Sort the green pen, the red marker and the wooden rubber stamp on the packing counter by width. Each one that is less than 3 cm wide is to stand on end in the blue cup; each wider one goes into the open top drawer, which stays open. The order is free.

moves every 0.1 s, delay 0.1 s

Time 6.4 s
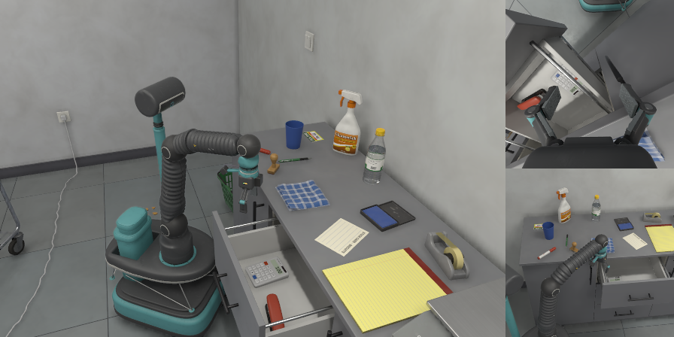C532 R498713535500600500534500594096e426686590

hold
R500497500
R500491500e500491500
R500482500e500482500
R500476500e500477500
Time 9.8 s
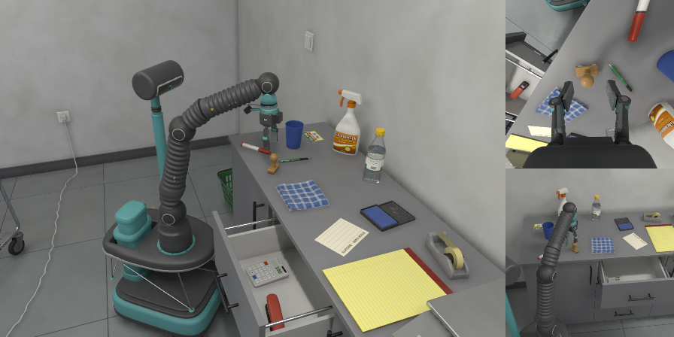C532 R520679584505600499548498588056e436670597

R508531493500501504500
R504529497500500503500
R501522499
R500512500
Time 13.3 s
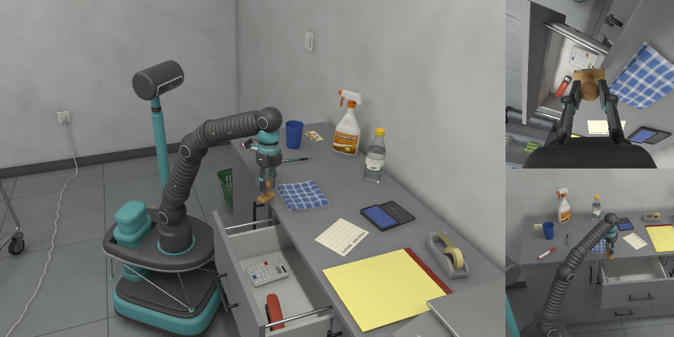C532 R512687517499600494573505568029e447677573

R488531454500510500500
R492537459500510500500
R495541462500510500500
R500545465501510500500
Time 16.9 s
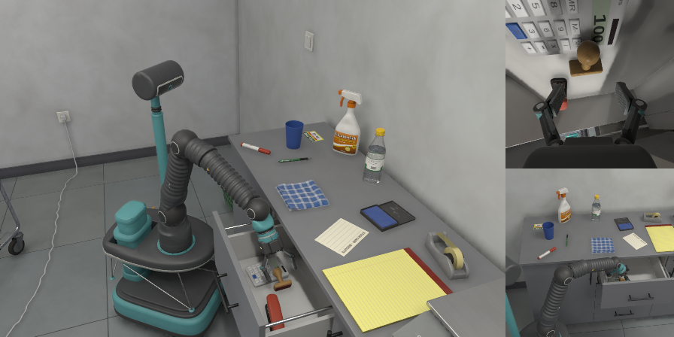C532 R526751488535584458590483541084e439674575

R501507500
R501516500499501501500
R501524500498501502500
R501525500498501501500
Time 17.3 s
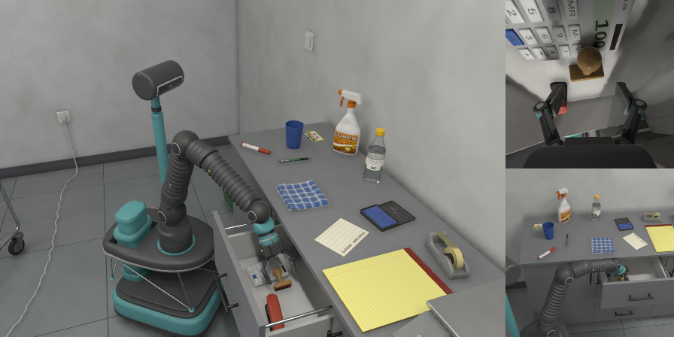C532 R527756488533584457590485541084e441674574

R501520500
R500513500
R500506500
R500502500500500501500
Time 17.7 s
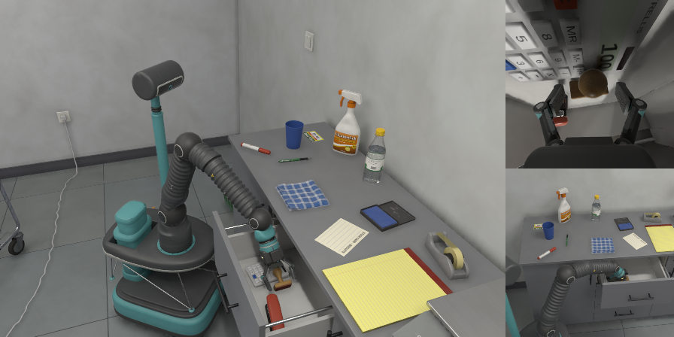C532 R527763488533584456590485540084e443675573

R500500500
hold
R499500500500500500460
R500500500500500500460
R500500500500500500460
hold
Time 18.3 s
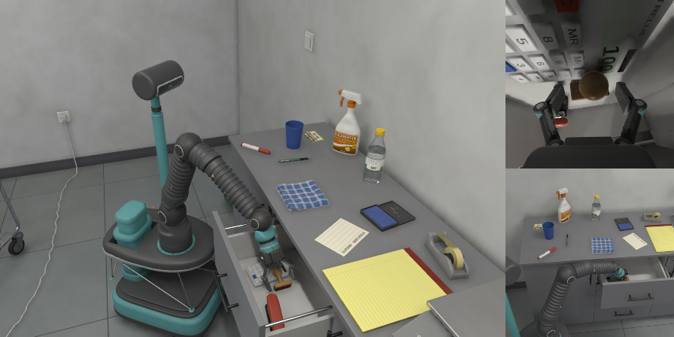C532 R527763488532584456590486540084e443675573

R500500500500500500460
R500499500500500500460
R500500500500500500490
R500500500500500500490
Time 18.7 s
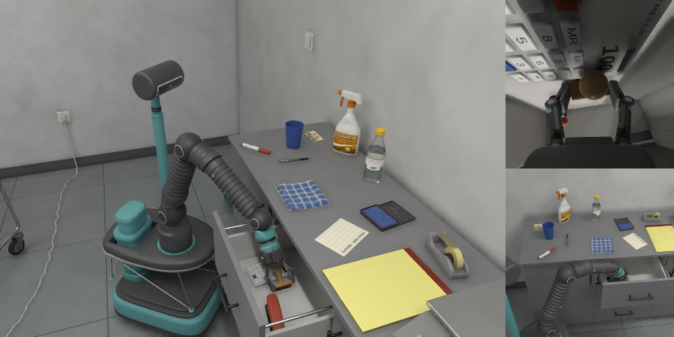C532 R527763488532584456591486540064e443675573

R500500500500500500490
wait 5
R500495500
R500489499
R499482496499499500500
R499479494498496501500
R499480494497491504500
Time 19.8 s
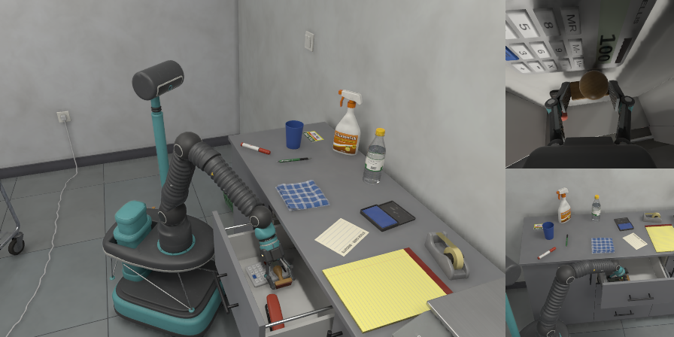C532 R527758487533584456590487541064e441675574

R499483495495486507500
R499490498492481510500
R500496500490477513500
R501500500489473515500
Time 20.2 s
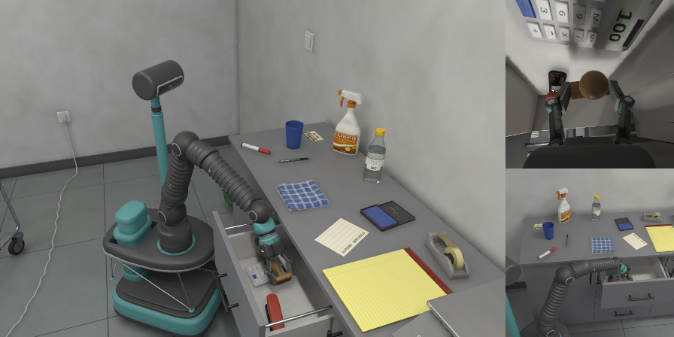C532 R526752485533583456579502562064e441674574

R500500500488469517500
R500500500487465518500
R500500500486463519500
R500500500485462519500
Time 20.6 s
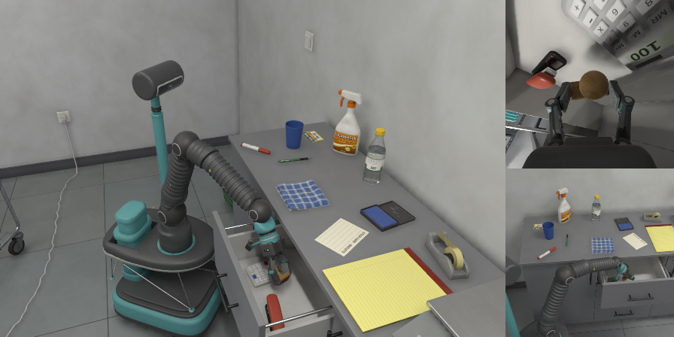C532 R527752485532584456539531587064e441674574

R500500500485462520500
R500500500485462520500
R500500500485461520500
R500499500484461520500
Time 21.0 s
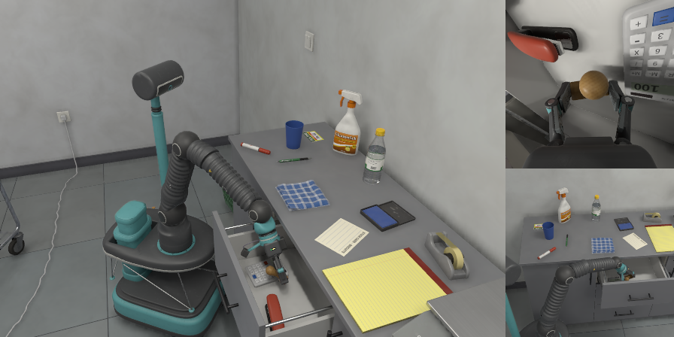C532 R527752485533584456477552582064e441674574

R500500500484461520500
R500500500485462520500
R499500500486463520500
R500500500486464519500
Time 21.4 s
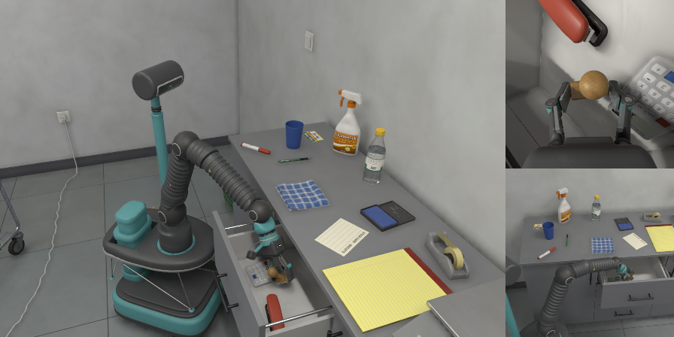C532 R527752485533584456425551542064e441674574

R500500500487466518500
R500500500488470516500
R499499500489474514500
R494500497491481513500
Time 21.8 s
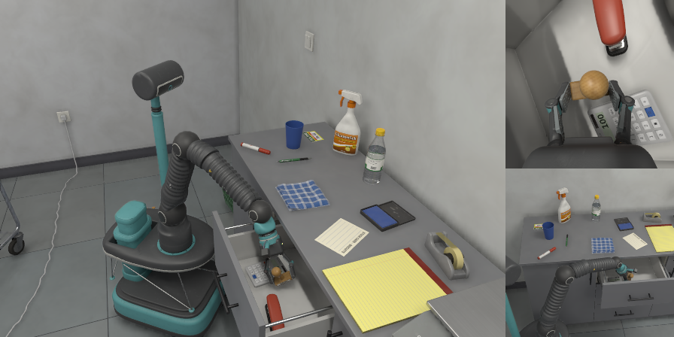C532 R527752485532584456406532493064e441674574

R489502493492488514500
R485505490492491514500
R483507490492492514500
R482509489492492513500
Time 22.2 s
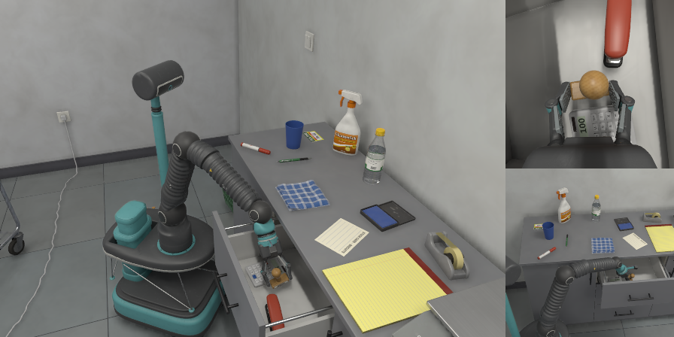C532 R522753482524584451405511472064e441675574

R484509490493493513500
R487508491494494512500
R490506494495495510500
R495503497496497505500
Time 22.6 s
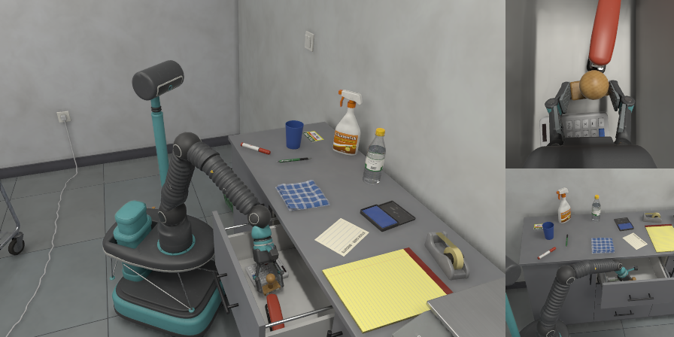C532 R515757478514582445408491462064e442675573

hold
R500500500500499500500
hold
R500500500500500500500
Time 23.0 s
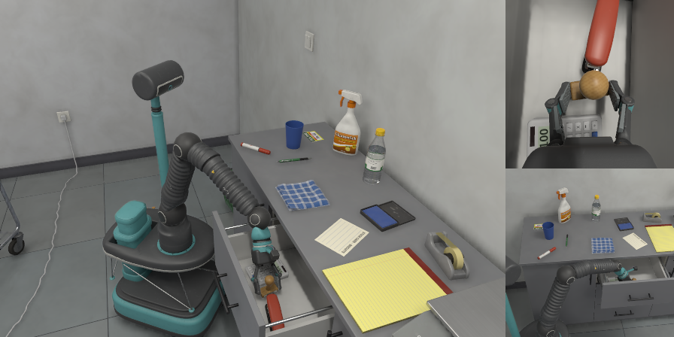C532 R515757478513582444409487460064e442675573

hold
hold
R500508500500501499500
R500516501500502499500
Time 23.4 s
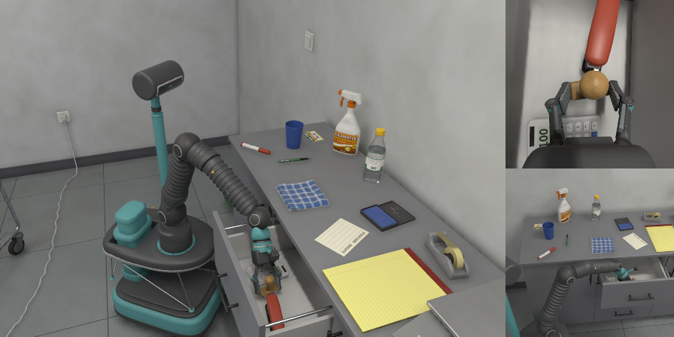C532 R515758478513582444409487461064e442675572

R499518501501502499500
R500513501
R500507500
hold
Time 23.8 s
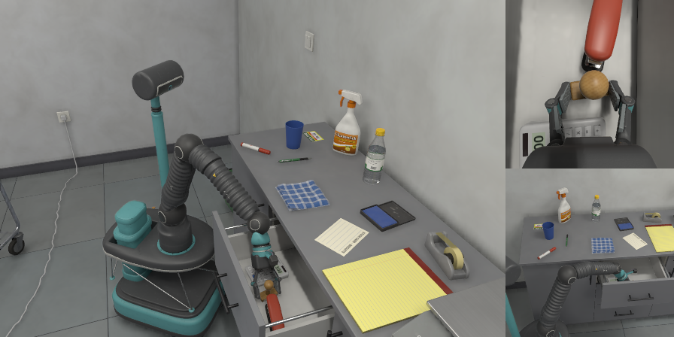C532 R514763478514582444408490462064e443676571

hold
R500503500500500501519
R500501500
R500500500
hold
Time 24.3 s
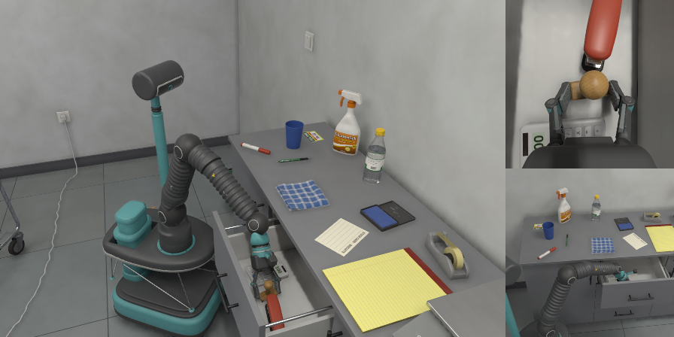C532 R514763478514582444408490462064e443676572

hold
hold
R500499500
hold
hold
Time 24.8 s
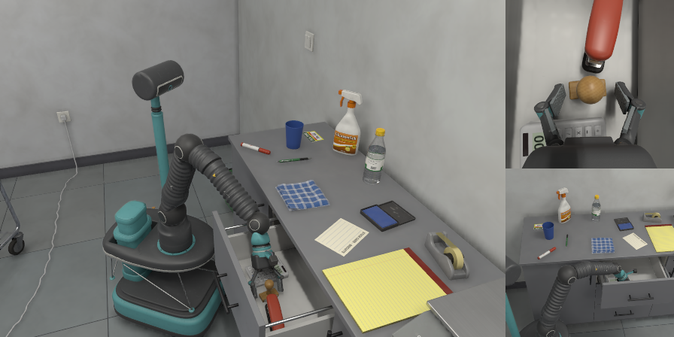C532 R515763478514582444408490462083e443676571

hold
R500490500501501498500
R499479499502503495500
R497464499503506490500
R495456500505508486500
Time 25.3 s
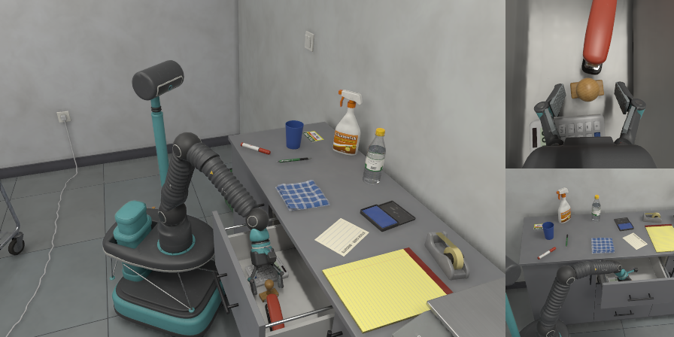C532 R514755478517582445406497466083e440674574

R494448505506510485500
R495447510506512485500
R495446516506513486500
R495447520507513487500
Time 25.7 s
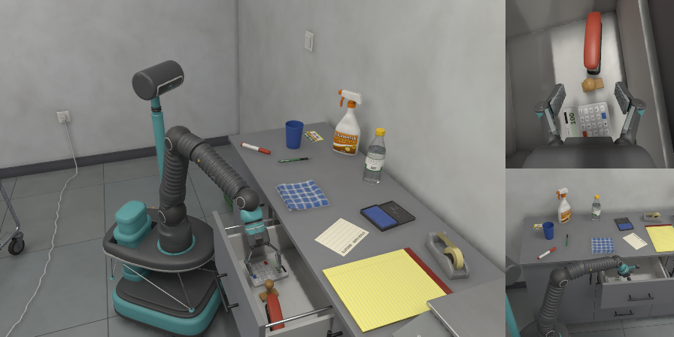C532 R512733482527581448404521483083e431670581

R495450523507512488500
R494454526507510489500
R492460529507507492500
R492465531507504494500
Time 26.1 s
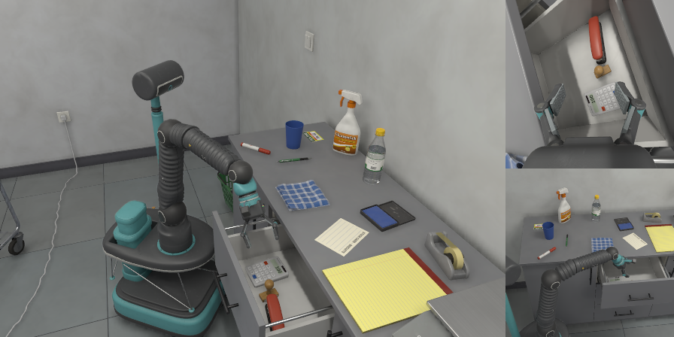C532 R509713493532582452407537500083e423668590

R493471533506501496500
R494474536506498498500
R497478538506495501500
R498482540505493502500
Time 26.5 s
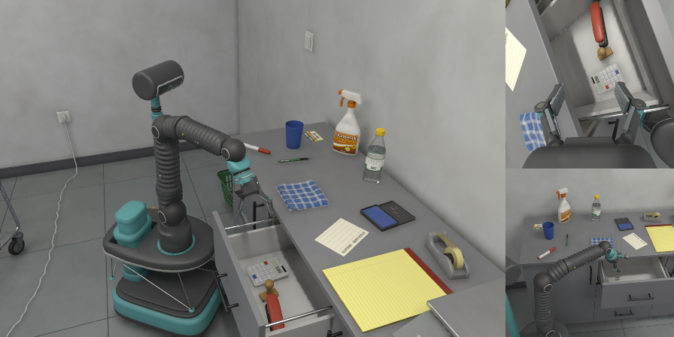C532 R507701508536584460408540502083e417667597

R500485541504492503500
R500487543505490504500
R502489544505489505500
R502490545504488505500
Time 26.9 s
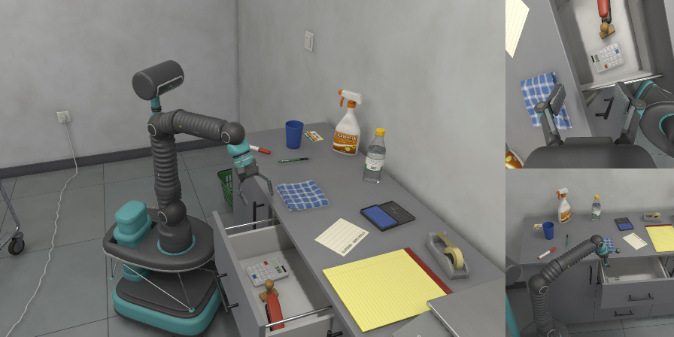C532 R507695526536588470407535492083e412667601

R503492545504487506500
R504494546504487506500
R505495546504486507500
R505495547504485507500
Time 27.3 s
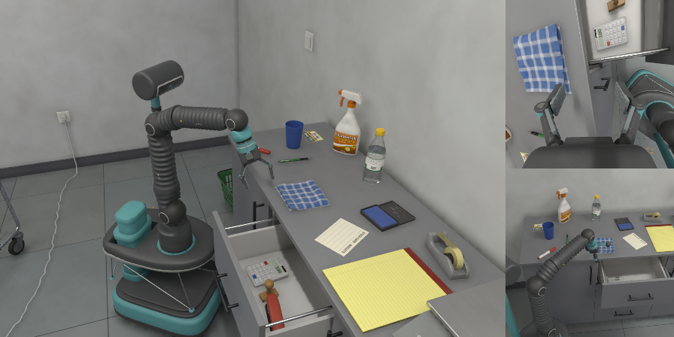C532 R508692545533593481407528476083e409667602

R506496546504485507500
R506497547504485507500
R506498546504485508500
R506498546503485508500
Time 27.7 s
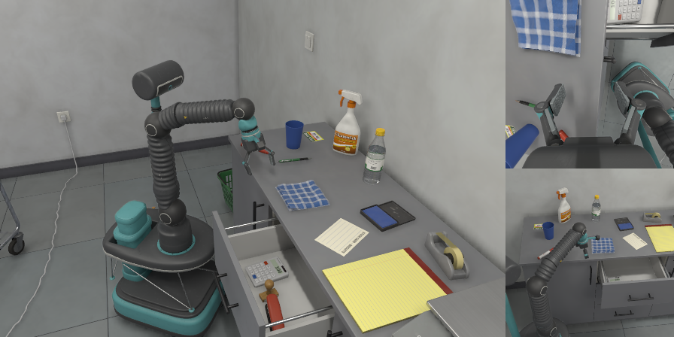C532 R511691565526596492412520458083e410667601

R506498545503485508500
R506499544503485508500
R506499542504485507500
R506499542503485507500
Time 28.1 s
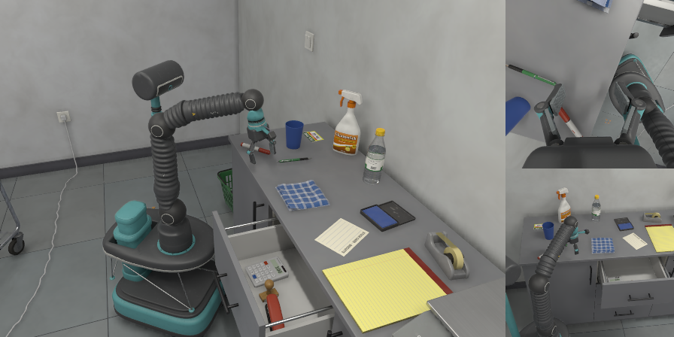C532 R513690584516599500421513440083e415667600

R506500540503486507500
R507500539503487507500
R506500536503487507500
R506500533502488506500
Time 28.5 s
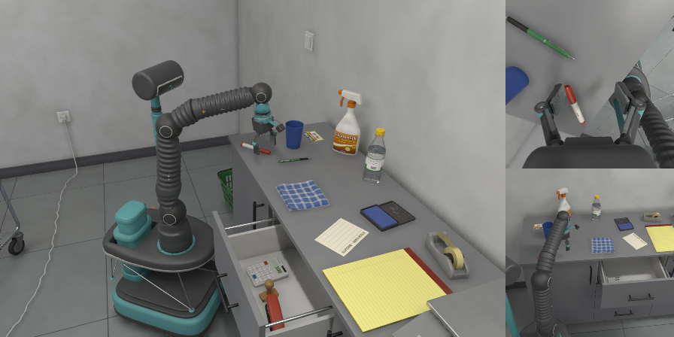C532 R515689600505600505433507426083e423668600

R504500530502490505500
R504500527502491505500
R503500523502492504500
R503500518502494503500
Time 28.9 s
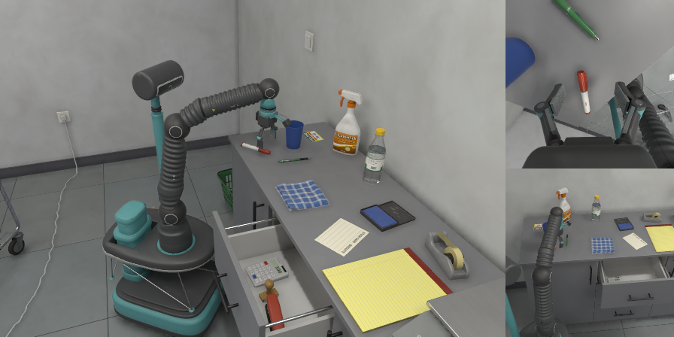C532 R517689612498600507443505418083e430668601

R501500512501496502500
R502500507501498501500
hold
hold
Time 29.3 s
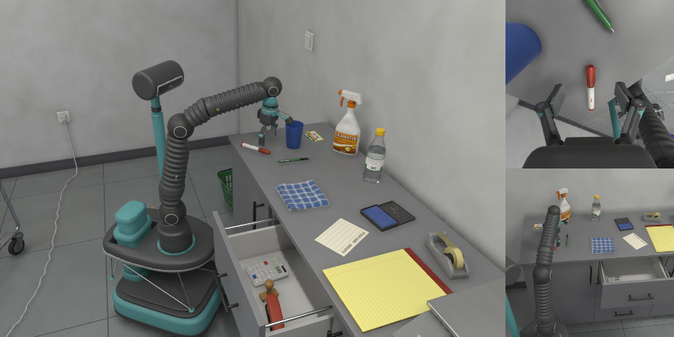C532 R518689615495600508447505416083e432669602

hold
R500508500500500503460
R499518501499501505500
R499526501499501505500
R498527501499501504500
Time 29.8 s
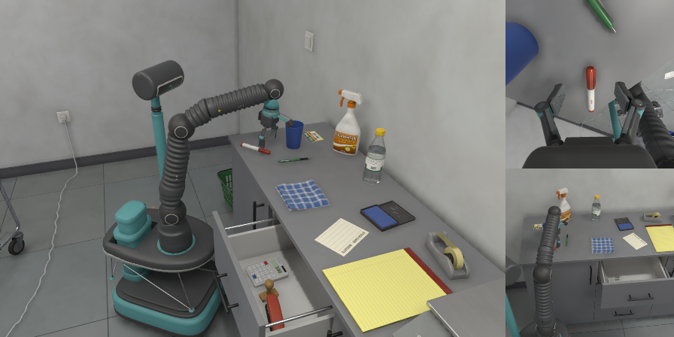C532 R517694616491599508446502416072e432669602

R499522501
R499515501
R499507500
hold
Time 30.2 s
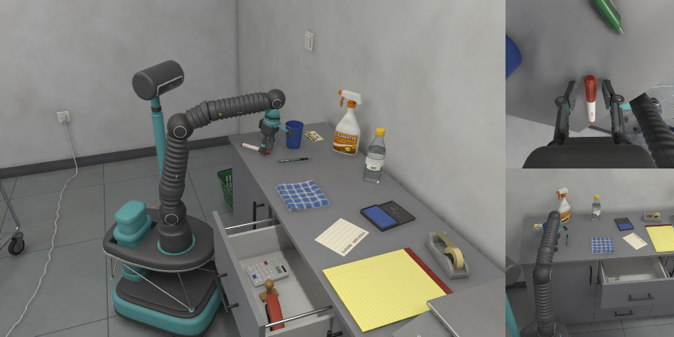C532 R517703616488599507445500416043e431669602

hold
hold
R500499500500500500460
R500500500500500500460
R500500500500500500460
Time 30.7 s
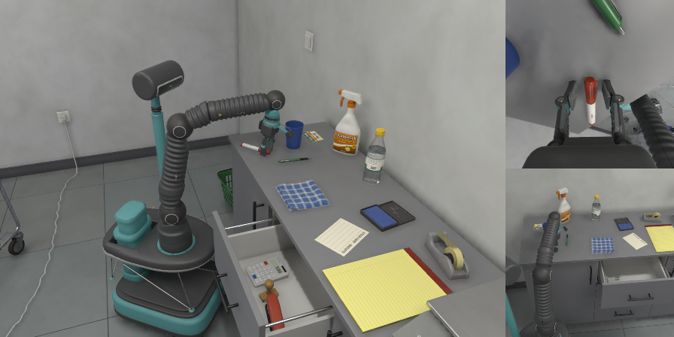C532 R517703616488599507445500416041e431669602

R500500499500500500460
hold
R500500500
hold
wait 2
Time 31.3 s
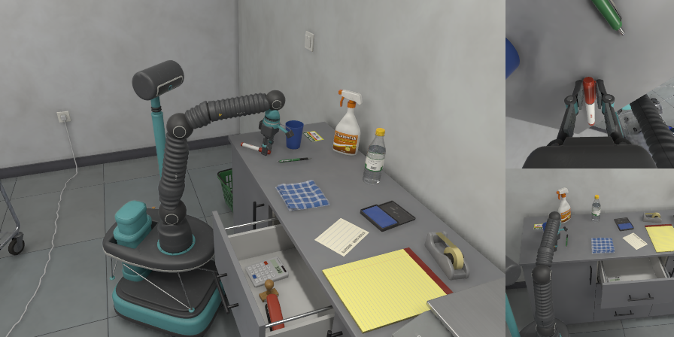C532 R517703616488599507445500416020e431669602

R500493500500500499500
R501486500498500498500
R503478501494502494500
R506474502490503491500
R508469504488504488500
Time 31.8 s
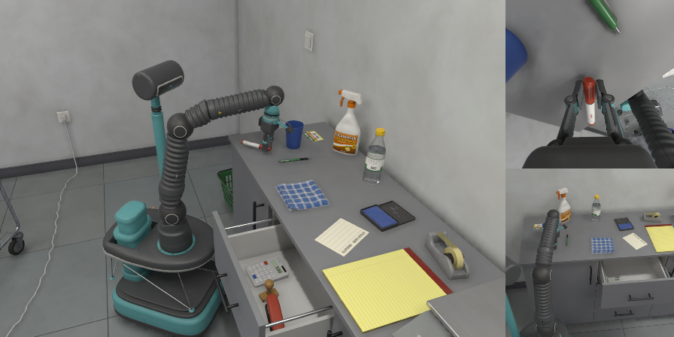C532 R518696616494600502444498417020e431669603

R511467504487505487500
R513465505487505486500
R515465506486504486500
R516465508486504486500
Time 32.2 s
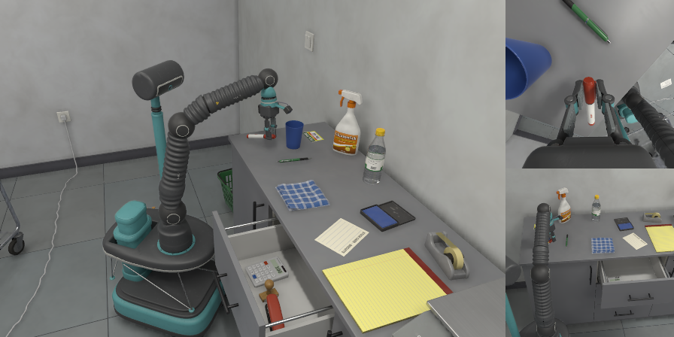C532 R523682618512598483438494422020e434669606

R517465508486504486500
R518465508486504486500
R519465508486504486500
R519466509486504486500
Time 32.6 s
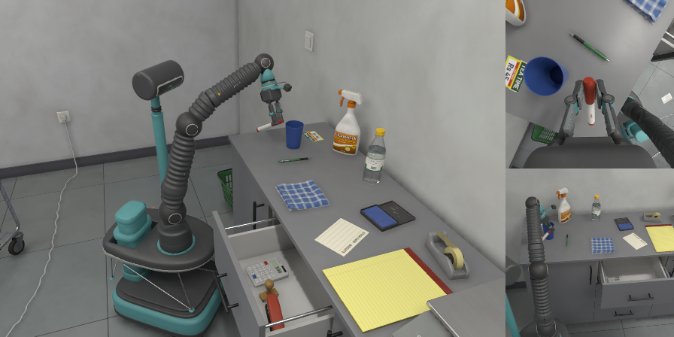C532 R530667622529588463432492427020e442672613

R519468509486505486500
R519470508486505486500
R519472508486504486500
R518475507485504486500
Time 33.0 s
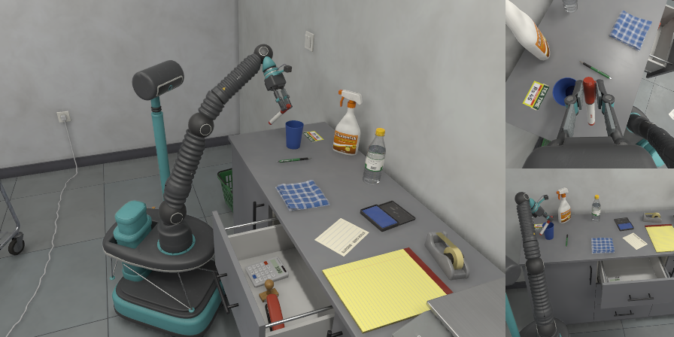C532 R538653625542572444425493434020e453678624

R518479507485504485500
R518483506485504485500
R516487506486504486500
R514492505486504486500
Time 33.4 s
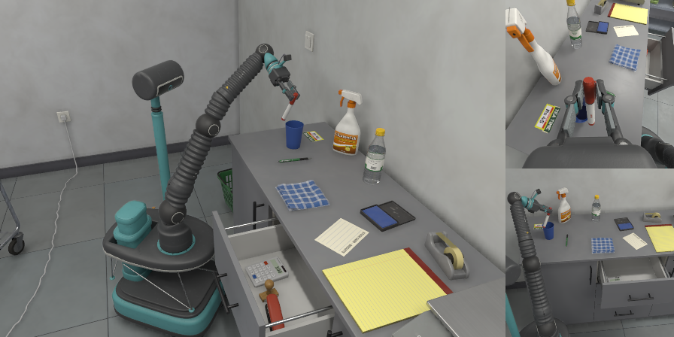C532 R545645628551548429420496440020e455680629

R511495504487504487500
R508497502491502490500
R505499501495501495500
R502500500498500498500
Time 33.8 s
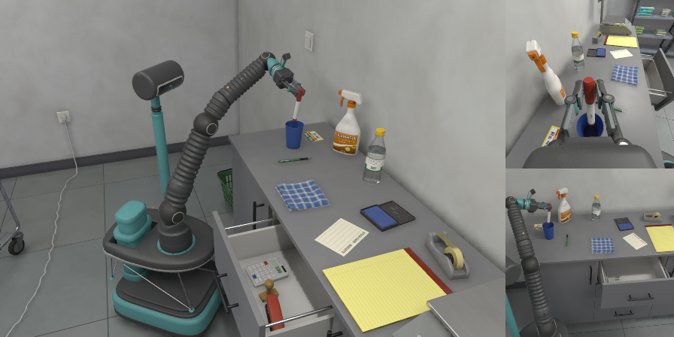C532 R549643630554528420417500444020e452679628

hold
hold
hold
R499508500
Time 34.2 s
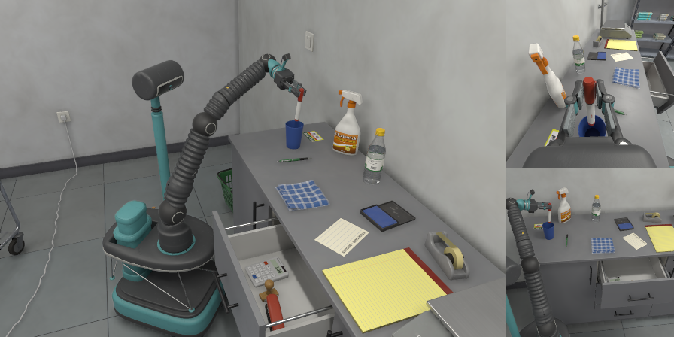C532 R550643630554527420417500444020e452679628

R499517500500501500500
R499528500
R500537500
R499541500
